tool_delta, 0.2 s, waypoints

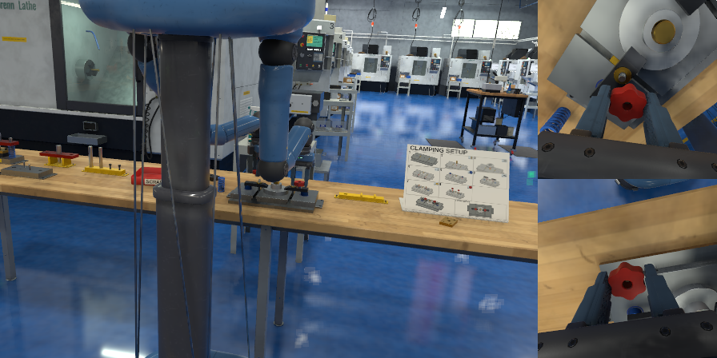R 147 471 1667, 0 100 0, -98 0 20, 43. L -23 477 1829, 0 100 1, 32 1 -95, 43. Base. Camera 600, 1 27 96, 100 -5 0

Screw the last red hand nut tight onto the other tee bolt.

R500500500500500500490 L511491508500500500490 B500500500
